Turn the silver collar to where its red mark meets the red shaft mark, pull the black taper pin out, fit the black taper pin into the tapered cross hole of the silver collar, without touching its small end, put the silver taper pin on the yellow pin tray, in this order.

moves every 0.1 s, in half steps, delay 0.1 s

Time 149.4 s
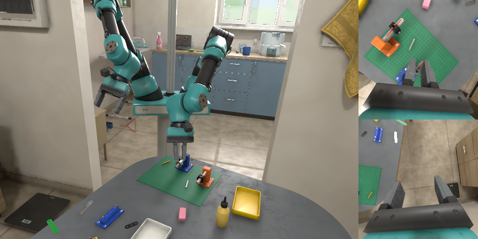C523 R436579461468578446405476521069 L506614434504585448400500493016

L503488495502504501500
L507492481503508499503
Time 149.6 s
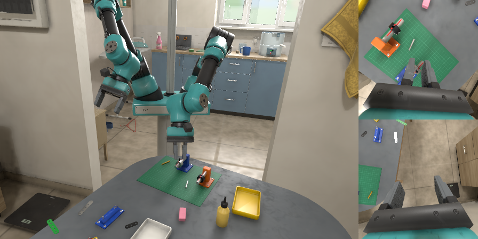C523 R436579461468578446405476521069 L506613434503586449400500493019

L509508462507514499500
L513528444509520500500
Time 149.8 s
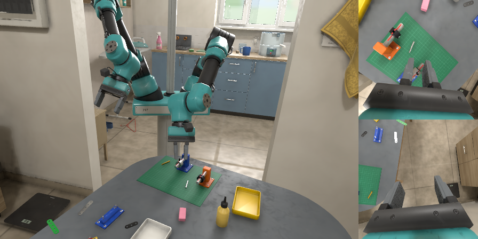C523 R436579461468578446405476521069 L507612431502587450400500497022

L519546433511526501500
L519554436509526500500
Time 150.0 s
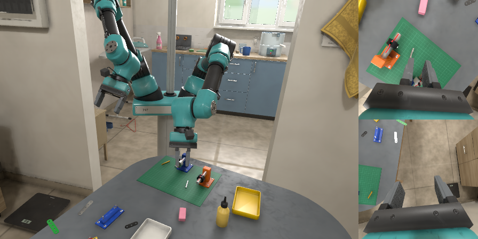C523 R436579461468578446405476521069 L508615426499588453400501503022

L516552448507520499500
L507538466504514500503
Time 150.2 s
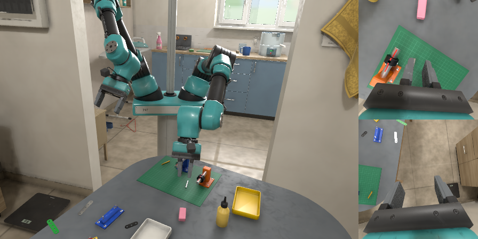C523 R436579461468578446405476521069 L511622418494590457401500515022

L504524482503508499500
L501510494500504500500
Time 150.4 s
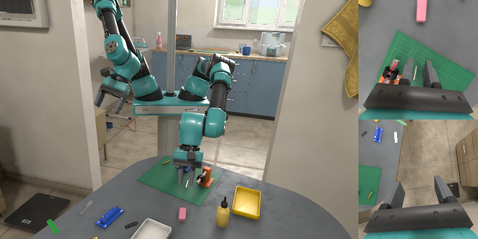C523 R436579461468578446405476521069 L512625415492591459402500519025

hold
hold
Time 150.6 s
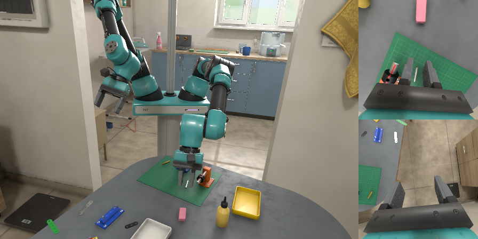C523 R436579461468578446405476521069 L512626414492591460402500520025

hold
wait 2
L500504500500500500495
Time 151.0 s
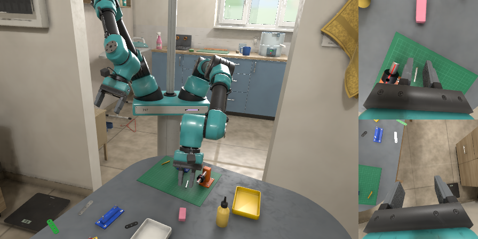C523 R436579461468578446405476521069 L512626414492591460402500521025

L499508502500502500492
L499512502
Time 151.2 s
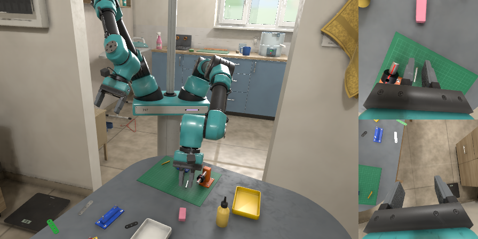C523 R436579461468578446405476521069 L512627414492591460402500521017

L500512500
L500508500
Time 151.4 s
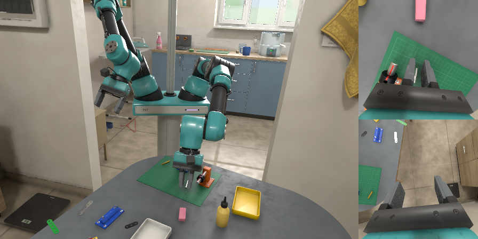C523 R436579461468578446405476521069 L511628415491591460402500521017

hold
L500500500
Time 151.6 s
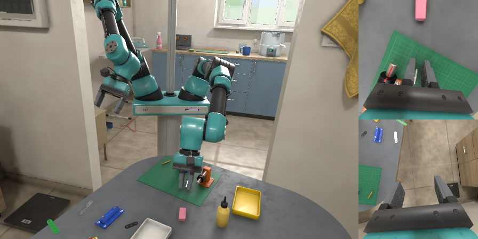C523 R436579461468578446405476521069 L511629415491591460402500521017

L500502500500500500489
hold
hold
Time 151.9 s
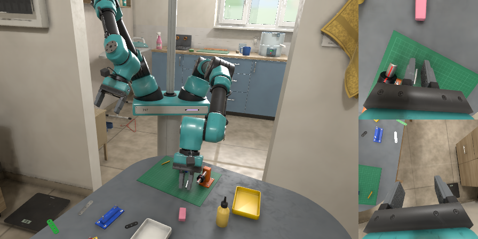C523 R436579461468578446405476521069 L511629415491591460402500521013

hold
hold
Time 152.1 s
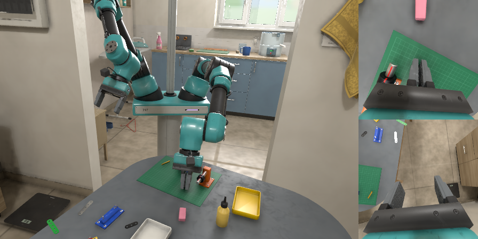C523 R436579461468578446405476521069 L511629415491591460402500521005

L500498500500500500497
hold
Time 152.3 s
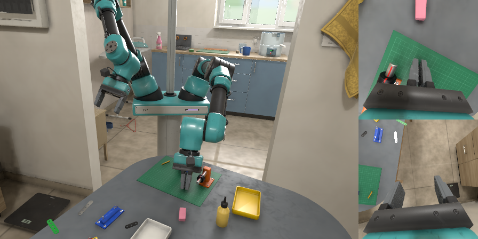C523 R436579461468578446405476521069 L511629415491591460402500521005

L500500500
L500502500500500500507
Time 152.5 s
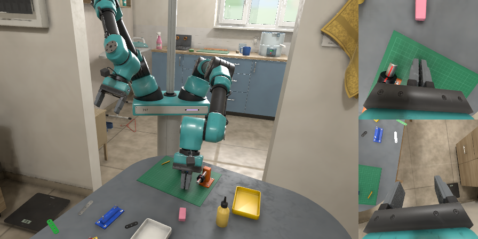C523 R436579461468578446405476521069 L512629415491591460402500521004

hold
hold
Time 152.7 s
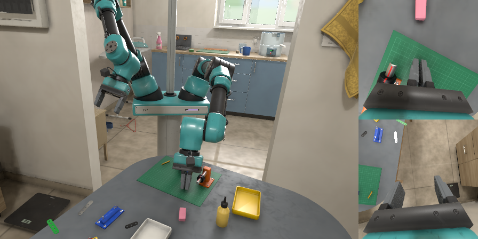C523 R436579461468578446405476521069 L511629415491591460402500521004

L500482500
L500464500
